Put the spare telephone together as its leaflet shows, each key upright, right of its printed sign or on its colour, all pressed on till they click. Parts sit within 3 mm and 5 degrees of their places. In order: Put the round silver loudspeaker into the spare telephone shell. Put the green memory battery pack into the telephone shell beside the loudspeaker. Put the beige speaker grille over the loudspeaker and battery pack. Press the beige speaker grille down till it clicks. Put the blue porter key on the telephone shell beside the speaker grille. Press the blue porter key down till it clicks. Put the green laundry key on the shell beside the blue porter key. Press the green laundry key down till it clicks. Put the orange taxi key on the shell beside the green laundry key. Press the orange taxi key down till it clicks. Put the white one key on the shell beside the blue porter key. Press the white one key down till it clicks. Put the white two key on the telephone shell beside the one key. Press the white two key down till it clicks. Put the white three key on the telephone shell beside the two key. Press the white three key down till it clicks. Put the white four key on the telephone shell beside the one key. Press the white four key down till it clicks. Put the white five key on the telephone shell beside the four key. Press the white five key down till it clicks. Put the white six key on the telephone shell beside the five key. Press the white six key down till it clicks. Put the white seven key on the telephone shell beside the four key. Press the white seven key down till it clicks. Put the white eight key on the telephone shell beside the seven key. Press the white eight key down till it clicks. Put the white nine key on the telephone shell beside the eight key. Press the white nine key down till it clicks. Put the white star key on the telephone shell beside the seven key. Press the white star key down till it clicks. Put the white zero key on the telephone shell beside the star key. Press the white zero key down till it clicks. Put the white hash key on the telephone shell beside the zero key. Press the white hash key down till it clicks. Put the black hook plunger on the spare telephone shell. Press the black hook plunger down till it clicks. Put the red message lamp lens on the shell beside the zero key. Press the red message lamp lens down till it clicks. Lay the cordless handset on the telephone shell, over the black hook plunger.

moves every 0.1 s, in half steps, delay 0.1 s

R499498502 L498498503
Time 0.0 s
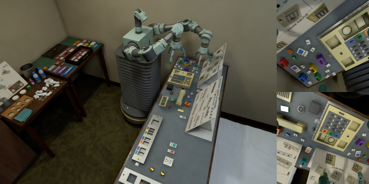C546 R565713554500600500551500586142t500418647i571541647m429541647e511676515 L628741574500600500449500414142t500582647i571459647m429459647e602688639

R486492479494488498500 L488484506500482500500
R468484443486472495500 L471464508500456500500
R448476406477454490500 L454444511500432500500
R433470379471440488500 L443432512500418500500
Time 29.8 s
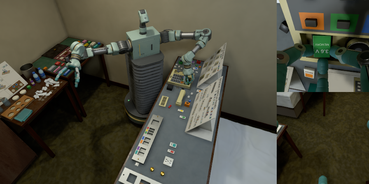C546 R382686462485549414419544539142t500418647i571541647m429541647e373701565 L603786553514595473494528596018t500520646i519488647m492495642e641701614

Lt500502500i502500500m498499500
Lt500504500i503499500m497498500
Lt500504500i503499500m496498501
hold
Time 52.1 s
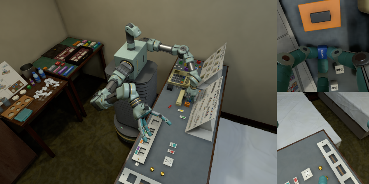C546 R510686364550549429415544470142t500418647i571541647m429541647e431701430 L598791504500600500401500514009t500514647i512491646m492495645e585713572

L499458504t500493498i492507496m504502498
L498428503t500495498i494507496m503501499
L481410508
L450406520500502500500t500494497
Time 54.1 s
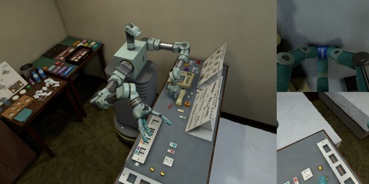C546 R510686364550549429415544470142t500418647i571541647m429541647e431701430 L561791518500600500402500518010t500515647i513492646m492495644e588710579

hold
hold
Lt500495498i495506497m502501499
Lt500498499i498502499m501500500
Lt500501500i501500500m499500500
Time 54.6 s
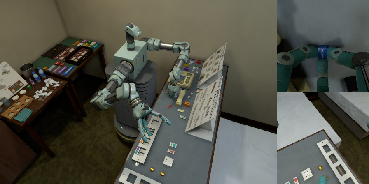C546 R510686364550549429415544470142t500418647i571541647m429541647e431701430 L561791518500600500402500518010t500515647i513492646m492495644e588710579

Lt500502500i502499500m498499500
Lt500504500i503499500m497498500
Lt500505500i504498500m496498500
Lt500506500i504498500m494496501
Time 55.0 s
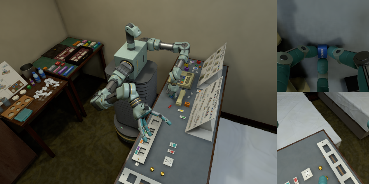C546 R510686364550549429415544470142t500418647i571541647m429541647e431701430 L561791518500600500402500518017t500518647i516490647m489493645e588710579

Lt500504500m494497502
Lm495497502
Lt500500499m496498501
L499496502t500499500i501500500
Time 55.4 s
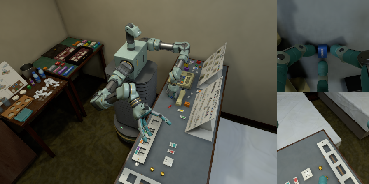C546 R510686364550549429415544470142t500418647i571541647m429541647e431701430 L561791518500600500402500518026t500522647i519489647m483490647e588710579

L499488502
L499476502
L498460503i499501500
L498452503i499501500
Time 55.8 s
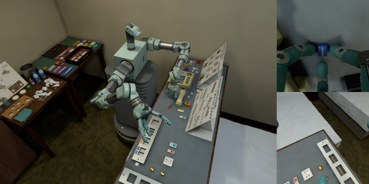C546 R510686364550549429415544470142t500418647i571541647m429541647e431701430 L561788517500600500402500518027t500521647i519489647m482489646e588708579

L498460503
L500476503
hold
hold
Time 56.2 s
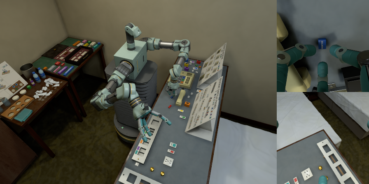C546 R510686364550549429415544470142t500418647i571541647m429541647e431701430 L561784518500600500402500519026t500521647i518489647m482489647e588705580

hold
L499476502500484500500t500503500i503499500m498499500
L499456502500466500500
L499446502500442500500i502499500m498499500
L498452503500426500500
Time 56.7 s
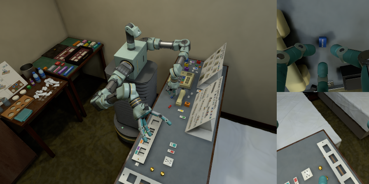C546 R510686364550549429415544470142t500418647i571541647m429541647e431701430 L561780517500600500400500508030t500524647i520489647m480488647e588702580

L495462504500414500500
L493468502500410500500
L492478501500408500500
L490488500500408500500
